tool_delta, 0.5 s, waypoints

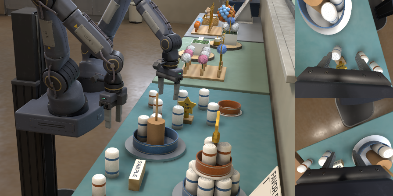R -102 629 1378, 0 100 0, 49 0 87, 55. L 108 625 1663, 0 100 0, -69 0 72, 76. Base. Camera 781, 1 36 93, 100 -3 0

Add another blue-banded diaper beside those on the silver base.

R500501500 L311584513500500551500 B500500500
